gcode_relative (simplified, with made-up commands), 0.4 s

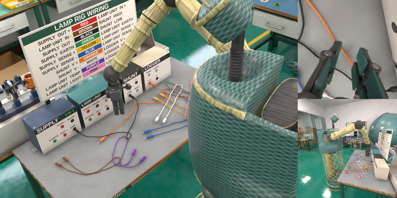R 729 -122 860, -2 -2 -100, 64 -77 1, 30. Base. Camera -321 911 2064, 50 -61 -62, -81 -58 -8

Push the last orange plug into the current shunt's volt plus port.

G91 G1 X-5.8 Y80.4 Z-4.5 A-1.6 B1.8 C28.1 S29.9
